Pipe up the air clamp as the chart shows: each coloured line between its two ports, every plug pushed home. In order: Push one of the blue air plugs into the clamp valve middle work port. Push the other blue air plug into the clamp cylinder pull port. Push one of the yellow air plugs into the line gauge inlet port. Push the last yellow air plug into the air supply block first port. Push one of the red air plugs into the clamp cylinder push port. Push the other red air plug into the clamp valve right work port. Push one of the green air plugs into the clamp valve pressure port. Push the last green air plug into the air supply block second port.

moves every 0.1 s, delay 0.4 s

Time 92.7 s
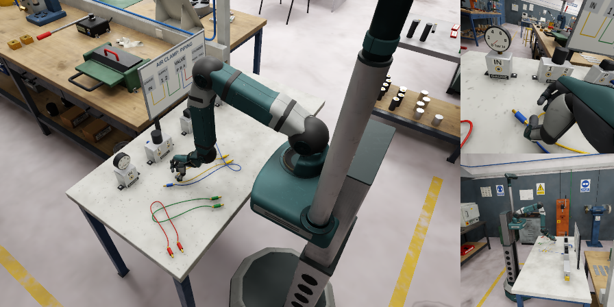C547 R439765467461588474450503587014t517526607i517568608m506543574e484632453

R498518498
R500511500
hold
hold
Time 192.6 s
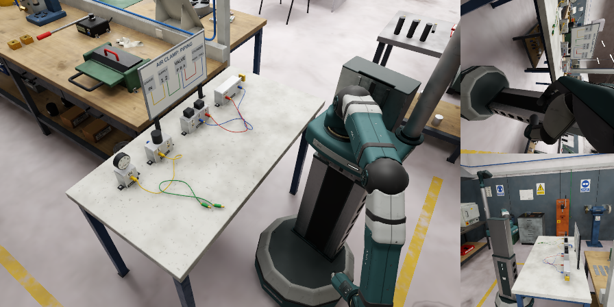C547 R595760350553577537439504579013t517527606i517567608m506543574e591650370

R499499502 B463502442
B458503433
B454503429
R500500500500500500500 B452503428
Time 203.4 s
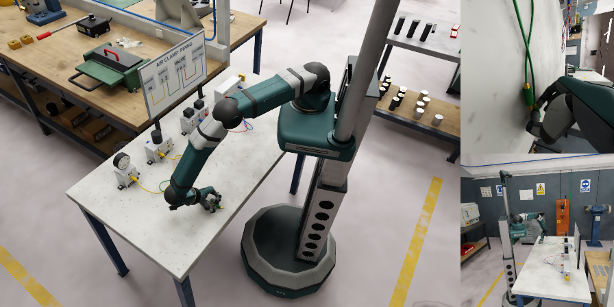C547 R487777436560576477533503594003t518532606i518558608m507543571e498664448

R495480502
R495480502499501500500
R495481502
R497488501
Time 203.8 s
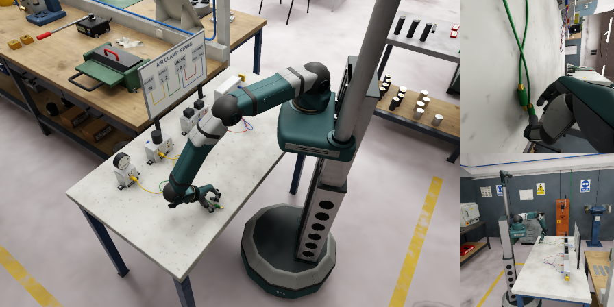C547 R486772436560576476533503594013t517526607i518566607m507543573e497659448

R499496500
R500499500
hold
R501502500
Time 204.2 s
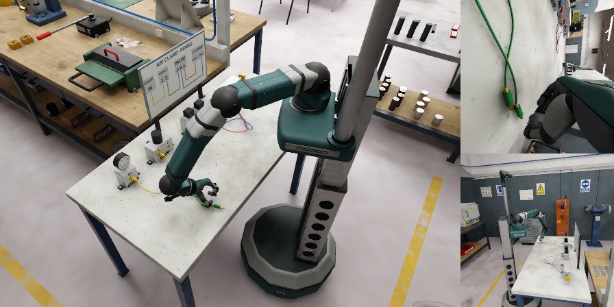C547 R484764437559576475534504594012t518527606i517566607m507543574e497652450

R505510498501499499500
R510519495501498500500
R509524496
R505523498500499500500
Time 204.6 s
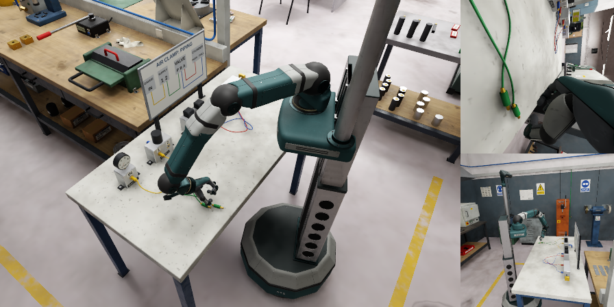C547 R484764437560576475534504594012t518527606i517566607m507543574e497653450

R502519500
R500513500
R500507500
hold
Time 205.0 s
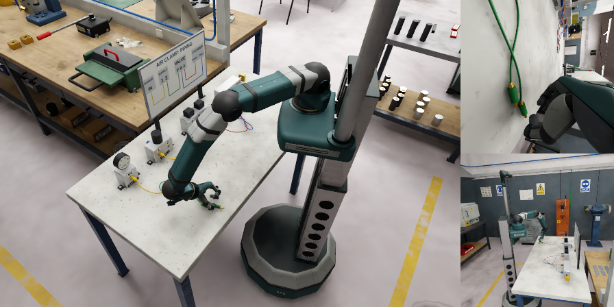C547 R487772436560576477532503595012t518527606i517566607m507543574e498660447

hold
hold
R499501500t500505500i501495500
R498502500
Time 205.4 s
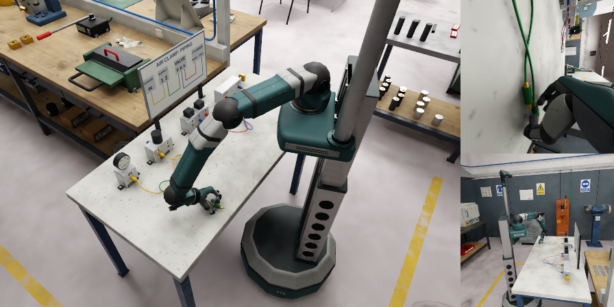C547 R488776436561576477532503595012t518527606i517566607m507543574e498664447

hold
Ri500495500
Rt500501500
Rt500498500i500495500
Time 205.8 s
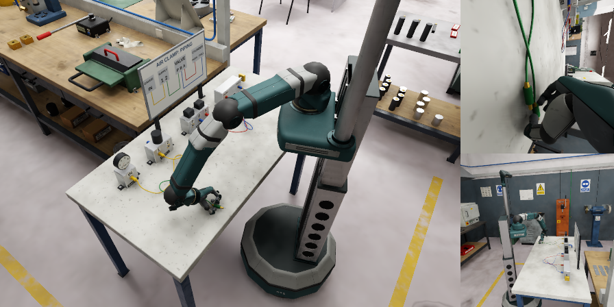C547 R487777435560576477532503595008t518530607i518563607m507543574e498665447

Ri500499500
Rt500507496i501494496m500500499
Rt502515492i503488492m500500497
Rt502520489i504483488
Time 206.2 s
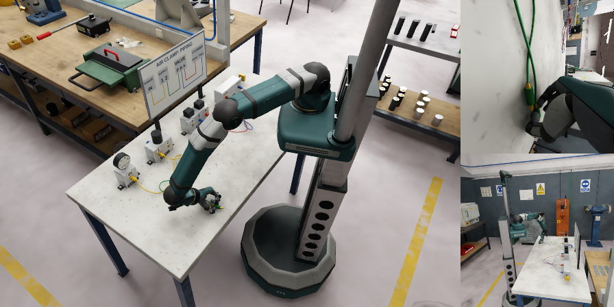C547 R487777436561576477532503595004t518532607i518559608m507543574e498665447

Rm500500497
Rt502519490i502481488m500500497
R500501500t502520489m500500497
Rt502515491i503485491
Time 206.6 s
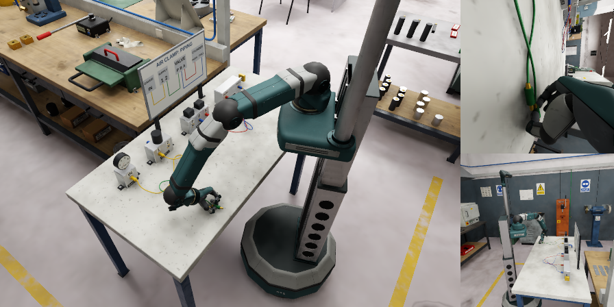C547 R487777436561576477532503595002t518534605i521558607m507543571e498665447

R500499501t500506497i501495497m500500501
R500498500t500499499i500501499m500500502
Rt500496501i500503500
R500498500t500494501i500505500
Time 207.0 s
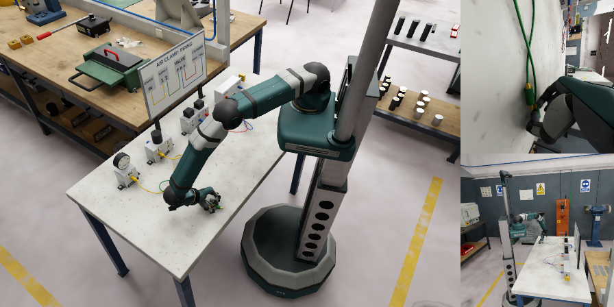C547 R487777435560576477532503595002t518533607i518558608m507543568e498665447

R498491501t499493500i499508500m500500502
R496484502500501500500t499497499i499506500m500500503
R495480502m500500503
R495480502500501500500t500501500m499500503
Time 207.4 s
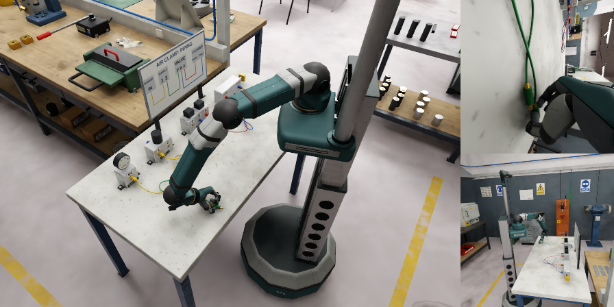C547 R487776435561576477532503595007t518530607i518560608m507543570e498664447

R495480502
R495482502
R497489501500500499500
R499496501
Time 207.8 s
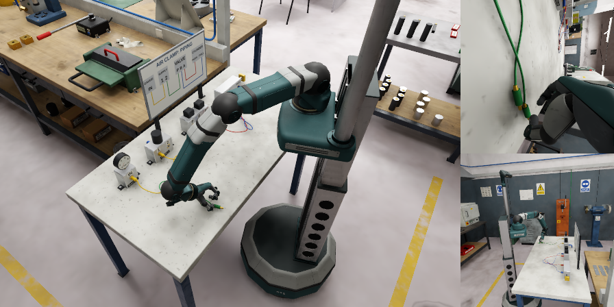C547 R485769436560576476534503594013t517527606i517566608m507543573e497657449

R500499500500500500500
hold
hold
R506510498500499500500
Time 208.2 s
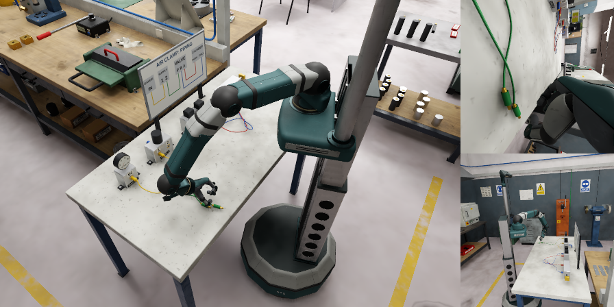C547 R484764437560576475534503594012t517527607i517566608m506543574e497654449

R511521496500498500500
R510525496
R505523498500499501500
R502518500
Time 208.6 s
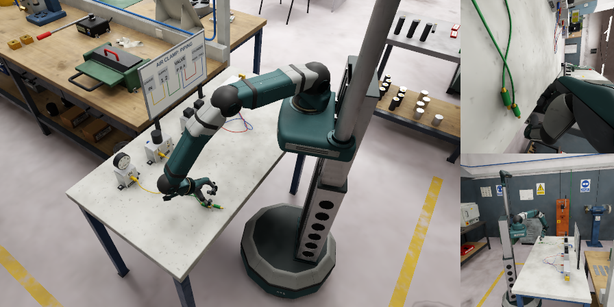C547 R484765436560576476534504594012t517527607i517566608m506543574e497654449

R501513501
R500507500
hold
hold
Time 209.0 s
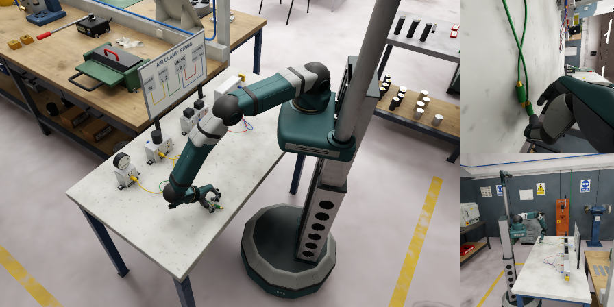C547 R487775435560576477532503595012t517527607i517566608m506543574e498662447

hold
R499501501t500505500i500495500
R499503501
R499502500
Ri501495500
